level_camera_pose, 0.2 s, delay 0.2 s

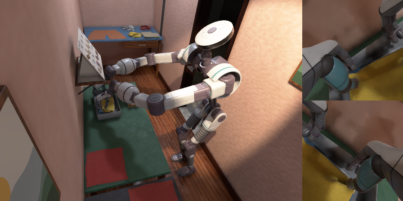R -400 1046 1361, 0 100 -1, -91 -1 -42, 24, tips 21 36 154, 30 81 155, 6 81 155. L -342 1041 1195, -1 100 0, 97 1 25, 26, tips 21 -35 153, 30 -81 155, 6 -81 154. Base. Camera 1110, 4 62 78, 100 -7 0
R400761590500600499409499458024t500500500i500500500m500500500 L414760549499600500597501525026t500500500i500500500m500500500 B500500500

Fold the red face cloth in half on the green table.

R406752592500600499409499458025t500499500 L421751550499600500597501525026t499501500m500501500
